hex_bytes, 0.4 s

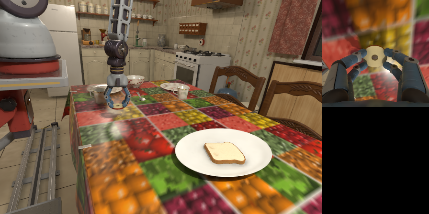R -187 320 802, 0 100 1, 95 0 30, 38, tips 19 -26 145, 18 27 146, -18 27 145, -18 -29 146. Base. Camera 369, 2 37 93, 100 -6 0

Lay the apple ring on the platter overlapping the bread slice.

4ECAE67137FD7F0854D1B800800800800800800800800800800800800800800800
